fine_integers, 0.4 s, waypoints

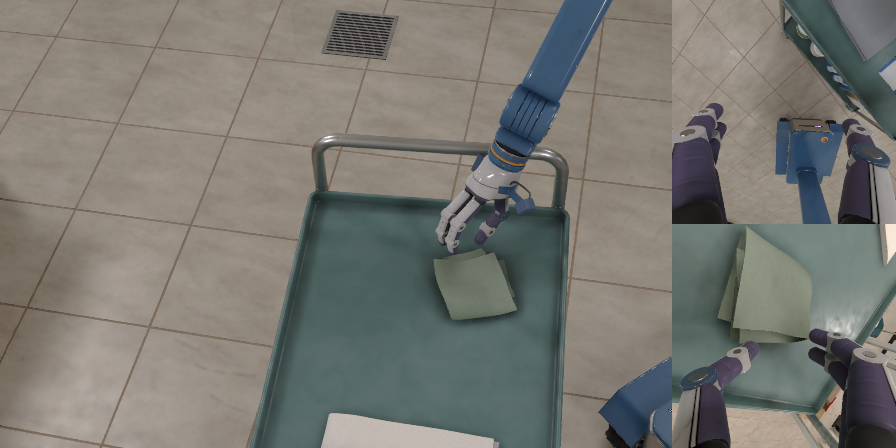R 600 -335 877, 50 3 -87, 87 4 50, 55, tips 0 -37 145, 12 35 147, -12 35 147. L 658 225 826, 0 0 -100, 0 -100 0, 126, tips 0 75 145, 12 -74 147, -12 -74 147. Camera 1274 558 2261, -29 -57 -77, -85 52 -7
59954,-33485,87704,18901,19812,5306,5497,0,-3666,14541,1151,3534,14679,-1151,3548,14679,65824,22503,82598,31413,1,-53,12610,0,7515,14544,1152,-7409,14653,-1152,-7409,14653

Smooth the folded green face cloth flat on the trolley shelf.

59982,-33454,85236,18939,19861,5259,5546,0,-3722,14544,1152,3556,14677,-1152,3493,14675,65863,22498,82575,31414,1,-31,12610,0,7515,14544,1151,-7409,14652,-1152,-7409,14653
